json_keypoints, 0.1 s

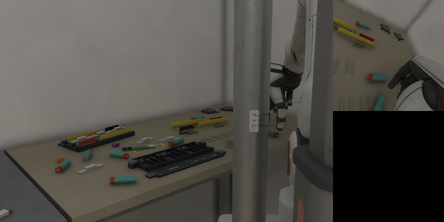R 631 -51 853, 1 0 -100, 99 16 1, 56, tips 22 14 177, 21 120 178, 9 62 106, -14 57 94, -31 55 85. Base. Camera -549 246 1149, 98 7 -21, 7 -100 -3
{"arm": {"points": [629.5, -51.2, 972.6, 593.6, -56.8, 852.1, 668.7, -44.7, 853.1], "thumb": [21.8, 13.6, 176.7], "index": [21.2, 119.9, 178.0], "middle": [8.6, 62.1, 105.8], "ring": [-14.1, 57.1, 94.1], "little": [-30.6, 55.5, 84.9]}, "base": [0.0, 0.0, 0.000]}

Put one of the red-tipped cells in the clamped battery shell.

{"arm": {"points": [628.4, -50.5, 961.8, 596.5, -55.8, 841.3, 663.3, -44.5, 842.2], "thumb": [20.8, 19.6, 176.7], "index": [21.2, 114.9, 178.0], "middle": [8.6, 61.3, 105.8], "ring": [-14.2, 57.2, 94.2], "little": [-30.2, 56.1, 84.5]}}
